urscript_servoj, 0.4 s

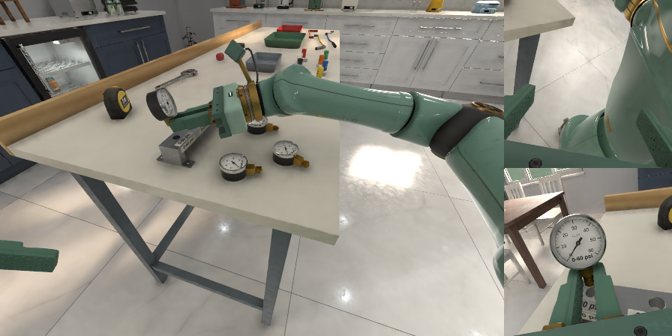R joints 108 53 -78 108 133 -29 149, 637 -70 72, 34 91 -22, 94 -35 1, 13. L joints 76 53 -25 133 -75 91 -44, 386 112 77, -30 -84 -46, -95 21 24, 110. Torso joints 80. Camera 277 -38 253, 67 -34 -66, -45 -89 0
servoj([1.8927, 0.9337, -1.3645, 1.8894, 2.3195, -0.5092, 2.6092]) # right
rq_move(224) # right
servoj([1.3285, 0.9243, -0.4390, 2.3132, -1.3087, 1.5883, -0.7667]) # left
rq_move(0) # left
set_torso([0.080])

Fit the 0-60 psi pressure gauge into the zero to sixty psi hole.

servoj([1.8798, 0.9247, -1.3734, 1.8928, 2.3011, -0.4877, 2.6044]) # right
rq_move(255) # right
servoj([1.3275, 0.9248, -0.4384, 2.3134, -1.3082, 1.5879, -0.7672]) # left
